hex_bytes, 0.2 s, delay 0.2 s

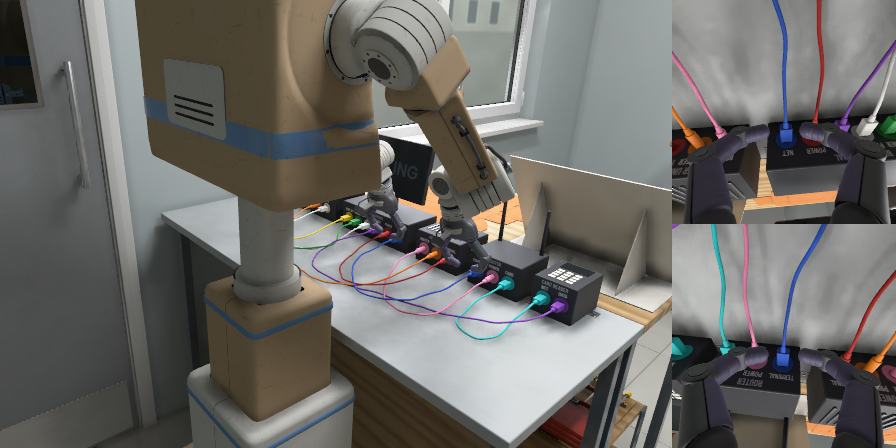R 311 516 1069, 29 95 14, -65 9 76, 31, tips 0 -25 130, 0 23 131. L 148 515 1258, 19 95 24, -65 -6 75, 31, tips 0 25 130, 0 -23 130. Base. Camera 1373, 1 36 93, 100 -2 0

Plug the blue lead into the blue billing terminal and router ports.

97E7DE6ED800800800B8380080080080080080098A81E6E8800800800B95800800800800800800800800800
